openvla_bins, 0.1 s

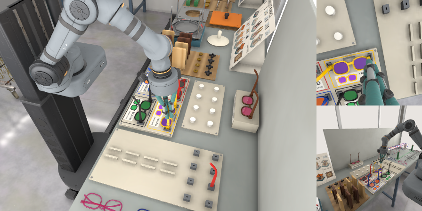R 42 36 905, 14 72 68, 23 64 -73, 5. Camera 768, 0 -70 -72

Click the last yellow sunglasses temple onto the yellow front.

128 129 129 128 128 128 0
